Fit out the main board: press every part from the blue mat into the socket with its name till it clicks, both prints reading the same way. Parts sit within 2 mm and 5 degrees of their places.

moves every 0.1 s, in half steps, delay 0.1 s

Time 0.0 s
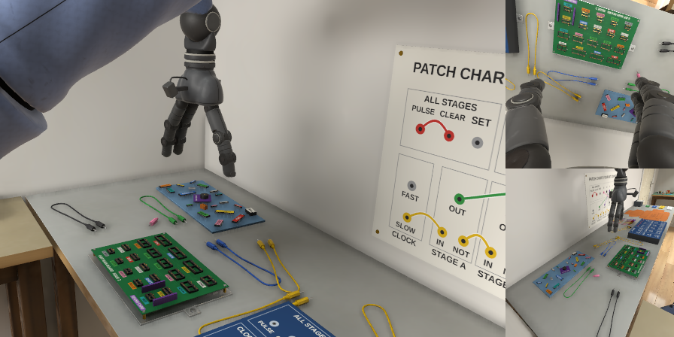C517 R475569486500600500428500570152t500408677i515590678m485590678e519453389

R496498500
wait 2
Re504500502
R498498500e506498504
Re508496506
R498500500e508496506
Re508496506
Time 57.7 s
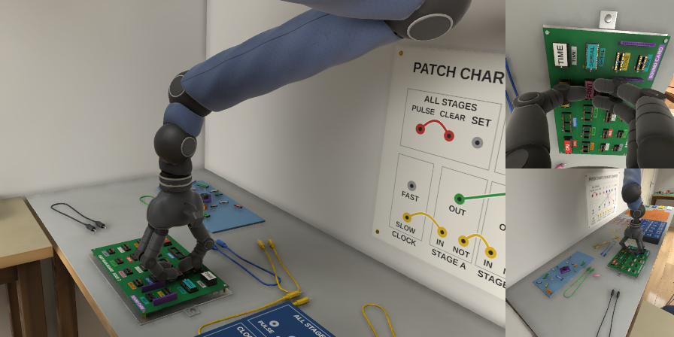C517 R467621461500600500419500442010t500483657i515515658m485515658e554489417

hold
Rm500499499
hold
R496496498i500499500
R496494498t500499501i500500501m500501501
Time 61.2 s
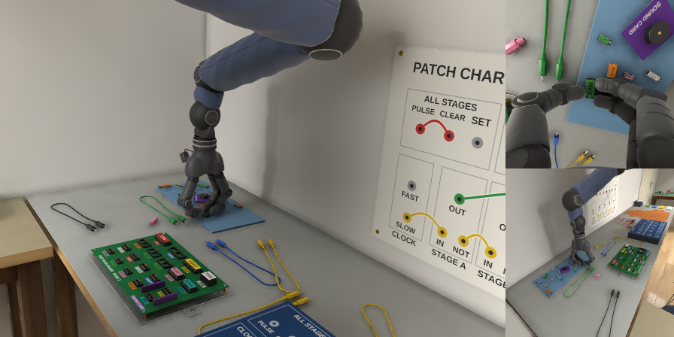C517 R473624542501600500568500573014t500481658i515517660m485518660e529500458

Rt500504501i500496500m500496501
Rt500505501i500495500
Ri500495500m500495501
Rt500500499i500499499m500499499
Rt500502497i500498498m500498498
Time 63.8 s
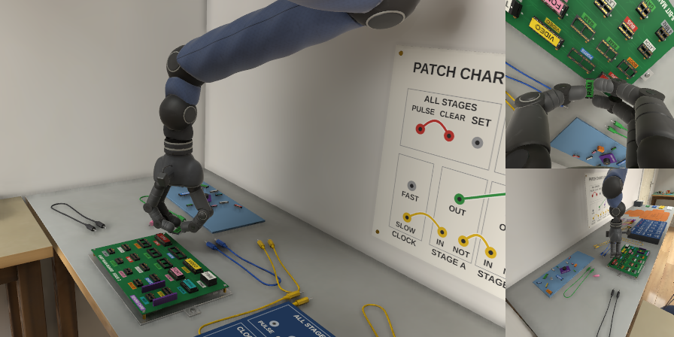C517 R463614493500600501403500524009t500484659i515515660m485515660e545486439

R481510415498400500500
R483512423498408500500
R486516439498428500500
R491516462498454500500
R495508482498478502500
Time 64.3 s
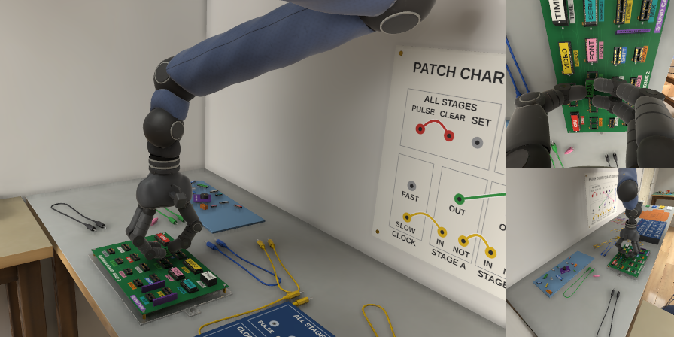C517 R460618474500600500415500447009t500484659i515515660m485515660e548488432

R496500494
R496498498500500500500
hold
hold
R498498500
R498502500502498500500
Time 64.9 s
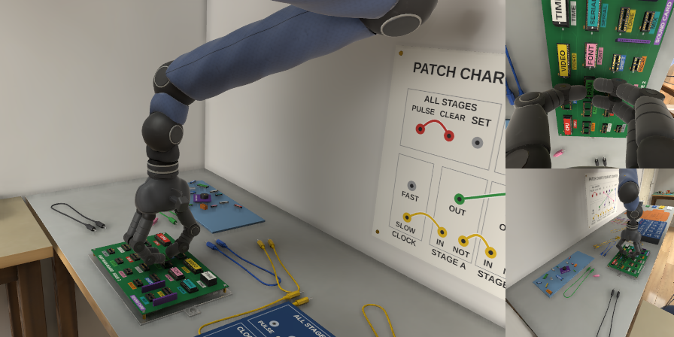C517 R459619472500600500418500442009t500484659i515515660m485515660e549489431

R498506500
R498508498
R498508498e498498502
R498510498e498500502
R498518498e498510498
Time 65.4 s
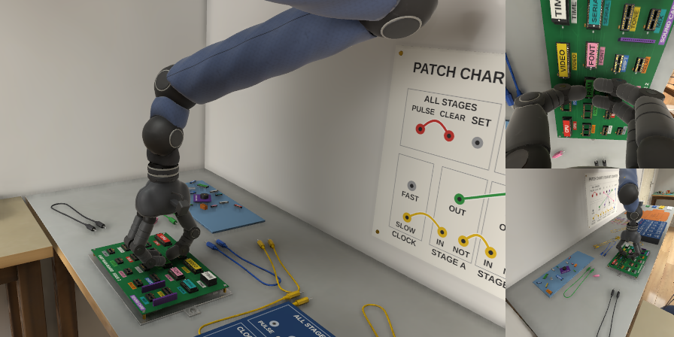C517 R459621472500600501419500441009t500484659i515515660m485515660e549489432

R498526498
R498530498
R498532498
R498532498
hold
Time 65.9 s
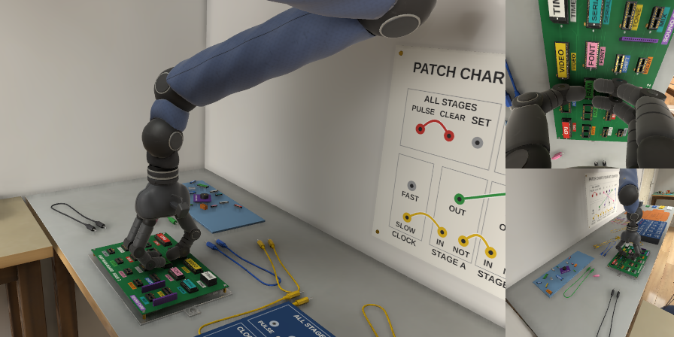C517 R459622472500600501419500441010t500482656i515515657m485515658e548490432

R500518498
R498508498t500508498i500493499m500494499
R498498498t500502499i500497499m500497499
R498490498t500500499i500499499m500499499
R498490498m500499499
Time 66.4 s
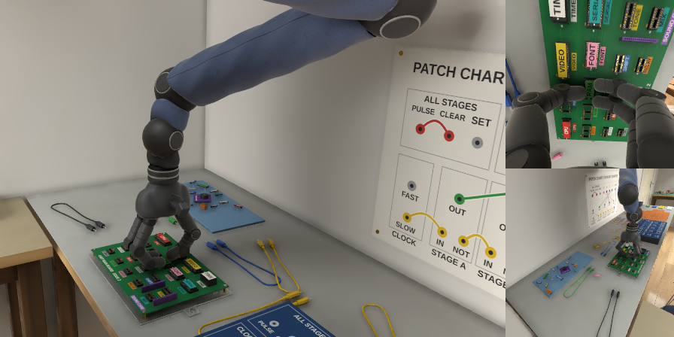C517 R459622473500600501419500441010t500483657i515515658m485515658e549490431

hold
hold
hold
R498494498t500499501i500501501m500501501
R498488502t500499502i500502502m500502502
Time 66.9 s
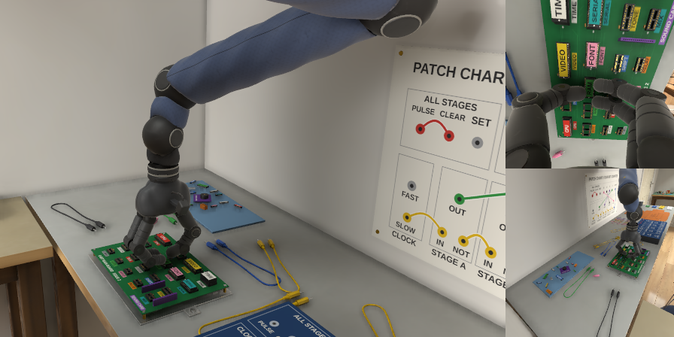C517 R459621472500600501419500441009t500483656i515515657m485514657e549489431

R493484516500494498500t500498502i500503502m500503502
R491482536500486498500
R486482570500474500500t500499501e478486545
R481482597500464500500i500501501e470480563
R478484611500458500500
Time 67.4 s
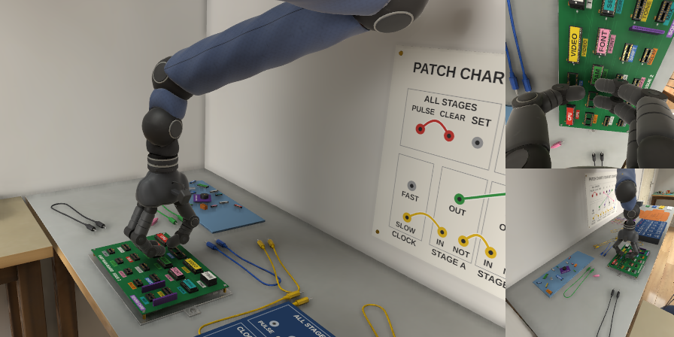C517 R458617481500600500426500433013t500481658i515517659m485517659e546487437

R478486615500458500500
R478490615500456498500
R478490615502456498500e449490572
R478492617502456500500e450488568
R478494615502458500500e446486568
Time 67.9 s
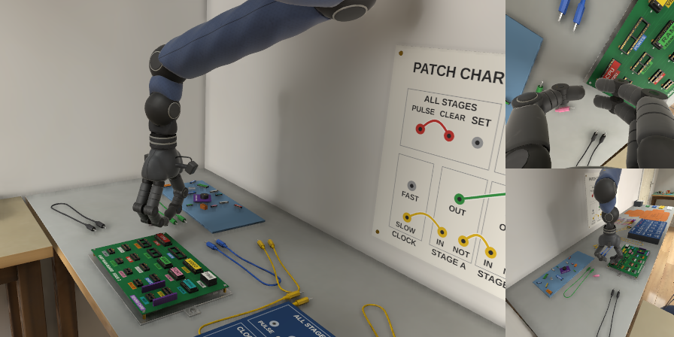C517 R452615512500600499458500409014t500481658i515518660m485517659e533483458

R478496615502456500500
R478496617502456500500
R478502615502456500500
R478504613504458498500
R478504613504458498500e422496565
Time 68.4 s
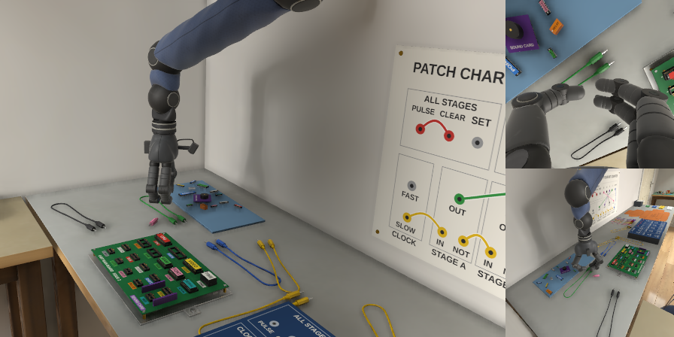C517 R447615544500600499498499400014t500481658i515518660m485517659e516481477

R478506615502456500500e412496569
R480508617502456500500
R480510615504456498500
R480512611504458498500
R481516601502460498500
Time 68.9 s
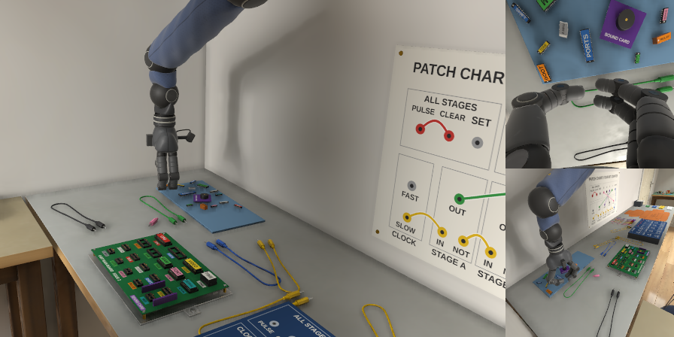C517 R441617576500600499538499408014t500481658i515518660m485517659e492480494

R483516577502470500500
R490514550504482498500
R497508522504490498500
R500502504
hold
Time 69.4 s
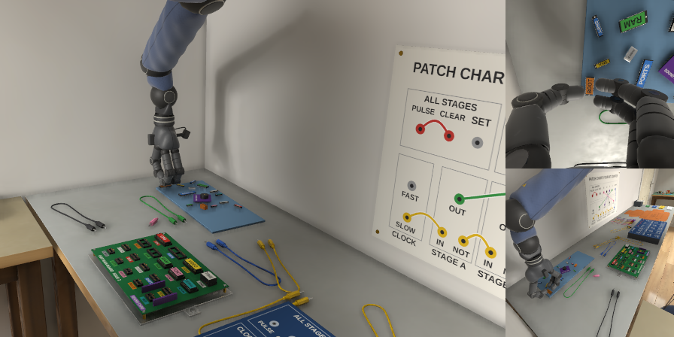C517 R438622594500600500559500419014t500481658i515518660m485517659e473484503

hold
hold
hold
R496498496
hold
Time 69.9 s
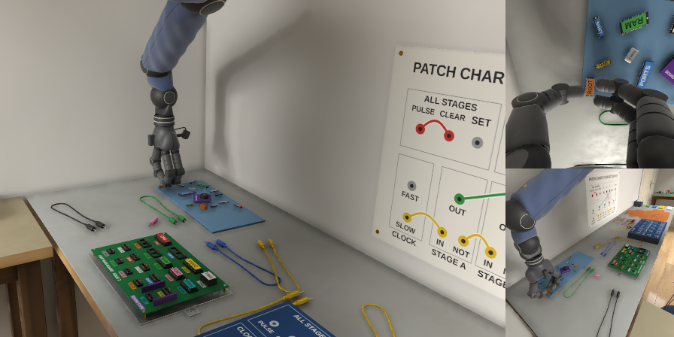C517 R438622595500600500559500420014t500481658i515518660m485517659e473484503

hold
hold
R498502498
R498506498500502500500
R498510498
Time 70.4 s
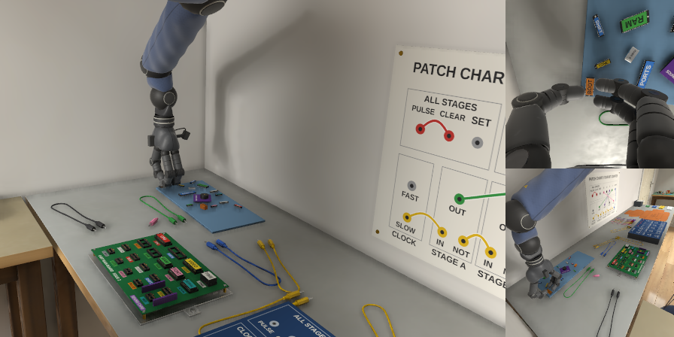C517 R438622594500600500559500419014t500481658i515518660m485517659e473484503

R498508498
R498504498
hold
hold
Rt500504500i500496500m500497501
Rt500505500i500495500m500496501
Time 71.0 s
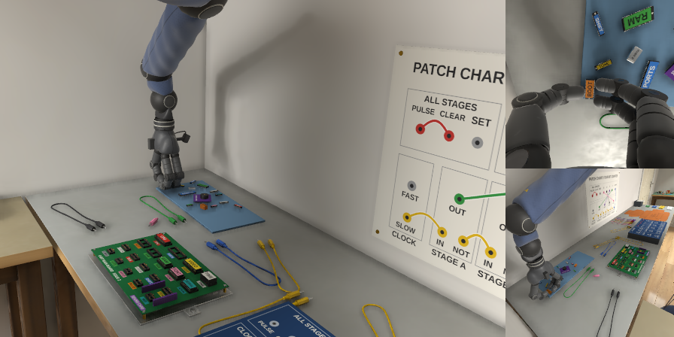C517 R438624594500600500559500419014t500481658i515518660m485517659e472486503

Rt500505500i500495500m500495500
Rt500499500i500499500m500499500
Rt500501498i500498498m500498498
R498500498t500503497i500497498m500497498
Rt500503498i500498499m500498499
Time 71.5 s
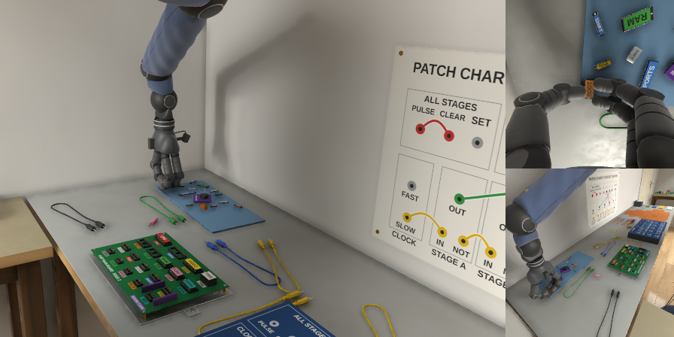C517 R438624594500600500559500419009t500483658i515514660m485514660e472486503

Rt500504498
hold
Rt500505498i500497499m500497499
Rt500506497i500496498m500496498
R498496498
R498488498t500507497i500495498m500495498
R498478494
R499472478500508500500t500508496i500494498m500494498
R502474456500518500500t500508495i500493497m500493497
R505476424498532500500t500509495
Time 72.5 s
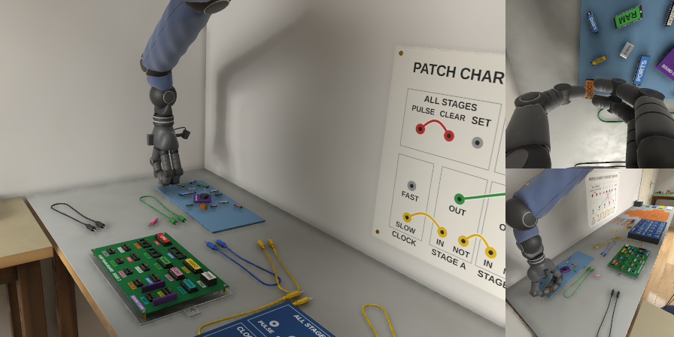C517 R438620591500600500555500417009t500484659i515515660m485515660e475483502

R503476398498546500500e586490457
R504478382500552500500t500510494i500492496m500492496
R504480376500554500500
R504484374498556502500
R504488376496556502500
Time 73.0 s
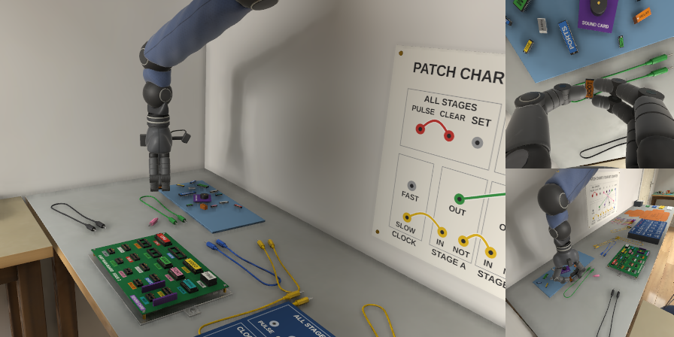C517 R440615563501600502515501401008t500484659i515515660m485515660e500480489

R504494374496556500500e570514442
R502496376498556500500e562516444
R504498374498556500500e562518440
R504500372498556502500e558522438
R504506374498556502500e554524438
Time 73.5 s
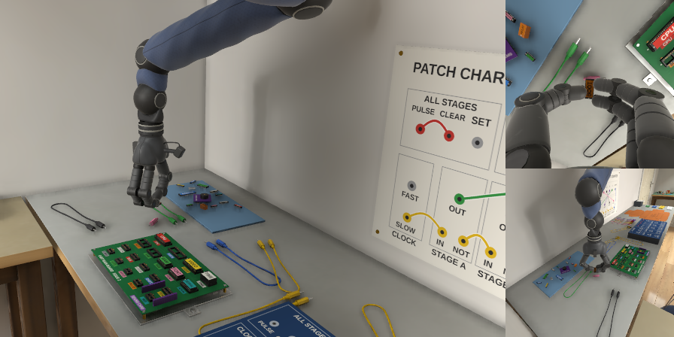C517 R442614530501600502463502407008t500484659i515515660m485515660e520484473

R504508376498556500500e550524440
R504512378496554500500e546524442
R504514388496550500500e540526445
R503516416498538500500e529520457
R500516444498524500500
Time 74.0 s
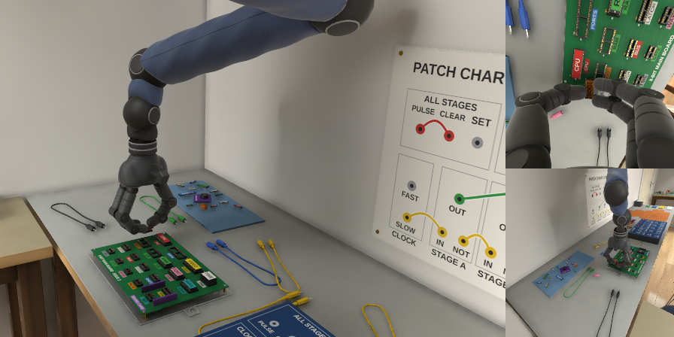C517 R444617499500600501424501436008t500484659i515515660m485515660e533490457

R499508472498512500500
hold
hold
hold
Rt500511493
hold
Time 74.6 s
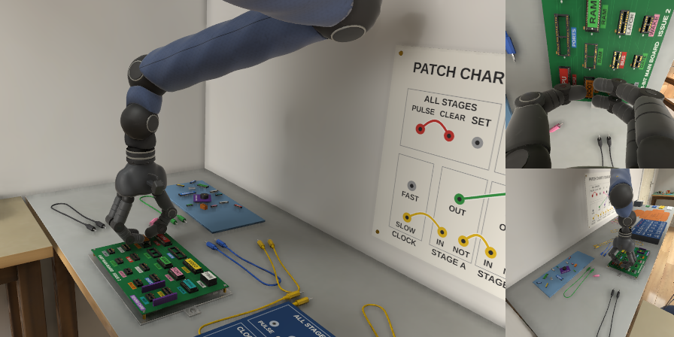C517 R444619493500600500419500442008t500484659i515515660m485515660e535492454

R498496500
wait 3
R498500500
R498504500
R498506500
R498508498
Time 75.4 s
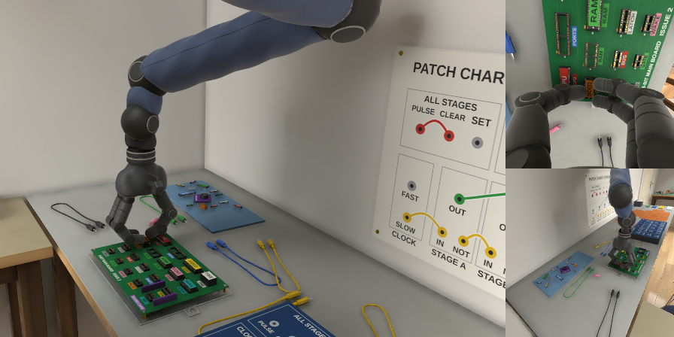C517 R444620494500600500419500442008t500484659i515515660m485515660e535492454

R498508498
R498512498
R498520498
R498526498
R498530498t500511495
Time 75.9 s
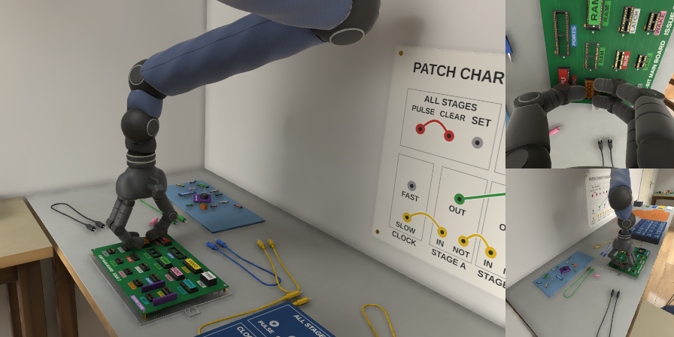C517 R444621494500600500419501442009t500483658i515515659m485515659e535494454

R498534498
hold
hold
R498522498
R498510498t500508498i500493499m500493499
R498500498t500503499i500497499m500497499
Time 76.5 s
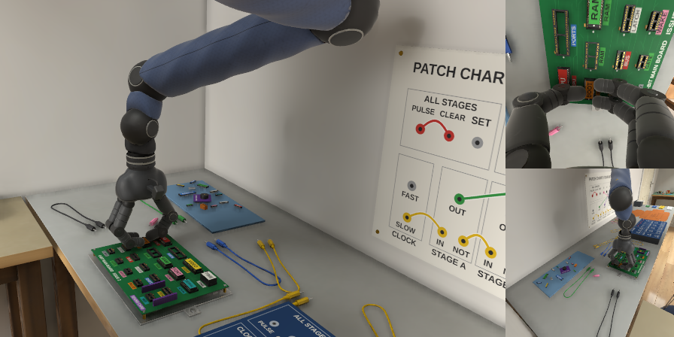C517 R444622494501600501419501442010t500483657i515515658m485515658e534494454

R498492498t500499499i500500499m500500499
R498492498t500499499i500500499m500500499
hold
hold
hold
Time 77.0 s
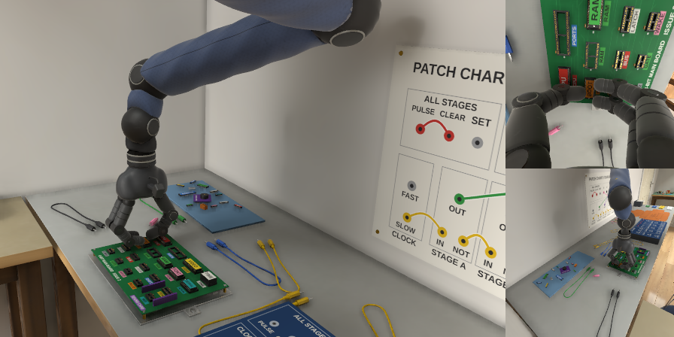C517 R444621494500600500419500442010t500482656i515515658m485515658e535494453

R498492498t500500501i500501501m500501501
R498486502t500499501i500502501m500502501
R497482518500498500500t500499502i500502502m500502502
R499482540500494500500t500500501e496482514
R501480574500490500500t500500501i500500501m500500501e485478528
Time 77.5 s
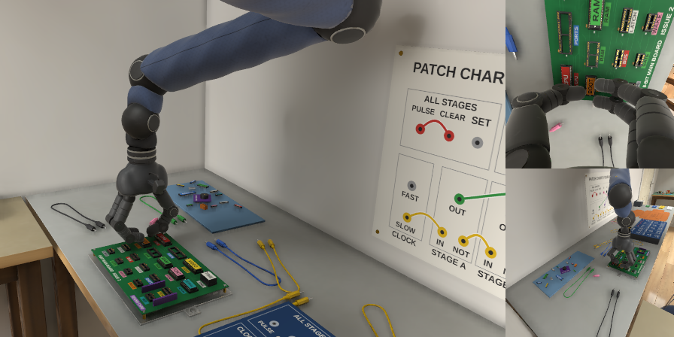C517 R444618495500600500419500441012t500482657i515517659m485517659e535492454

R503480602500486500500e473484539
R504482618500484500500e464486547
R504488622500482500500e460486551
R506490624502482500500e456486553
R506492624502484498500
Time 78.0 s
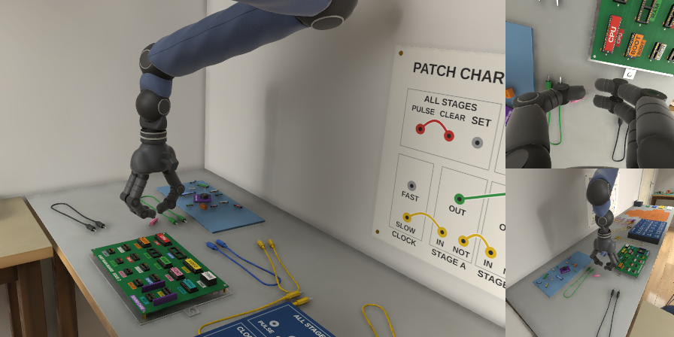C517 R446615522500600499428499431013t500482658i515517660m485517660e527487465

R504494622502484498500
R504498624502482500500
R506502624502482500500
R506506624504484498500e426500560
R506510624504484498500e414502565
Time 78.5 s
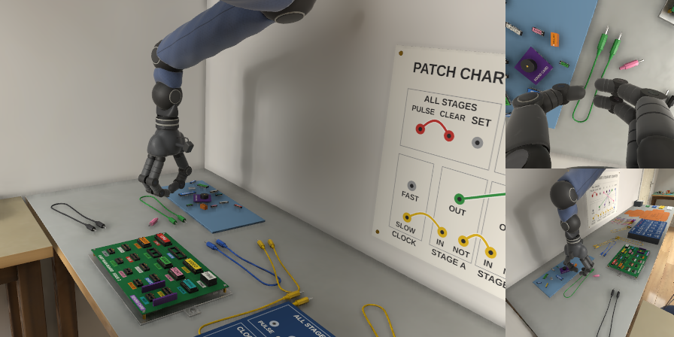C517 R447615557499600498440498420013t500482658i515517660m485517660e511486481

R506512624504482498500
R504516618504484498500
R504518608502486498500
R503518582502488498500
R502518554504492498500
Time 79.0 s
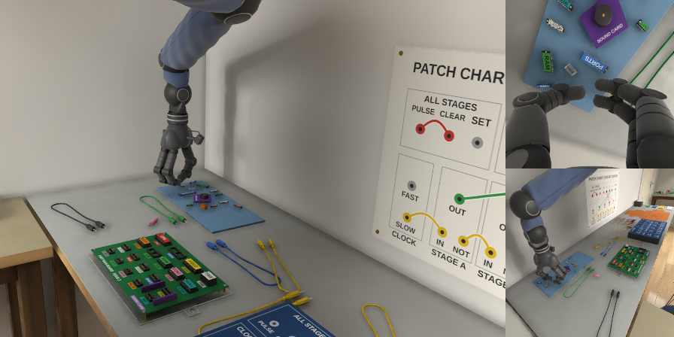C517 R449619589499600499452498412013t500482658i515517660m485517660e485488497

R501510524
hold
R498498496502500498500
hold
hold
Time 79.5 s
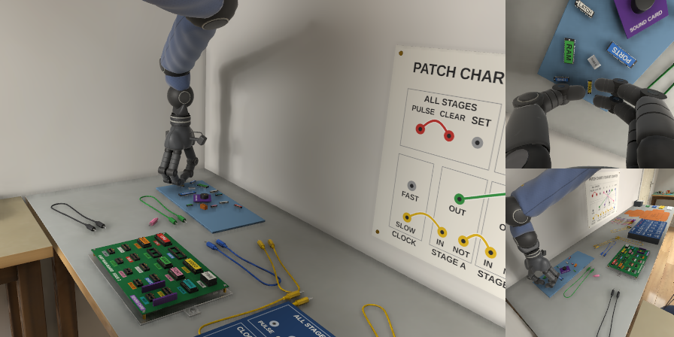C517 R449621597500600500456500410013t500482658i515517660m485517660e477491500

hold
hold
R498500496
hold
R498498498
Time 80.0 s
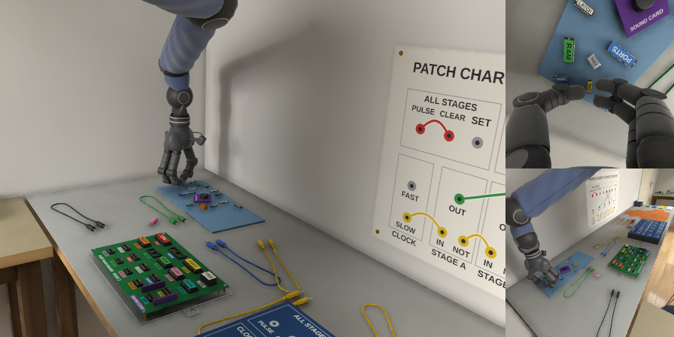C517 R449622597500600500456500410013t500482658i515517660m485517660e477491500

hold
hold
R498500498
R498504498500498500500
R498508498
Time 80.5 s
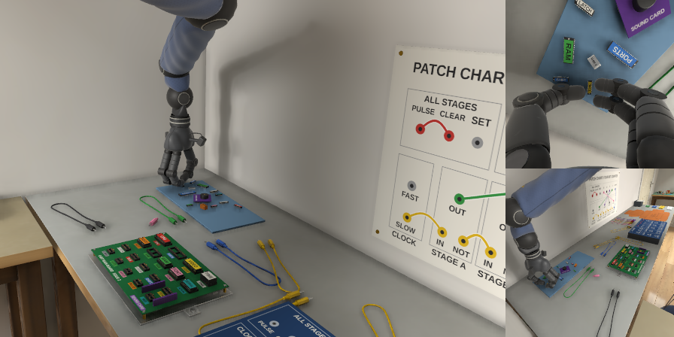C517 R449623597500600500456500410013t500482658i515517660m485517660e476491501

R498508498
R498504496
hold
hold
hold
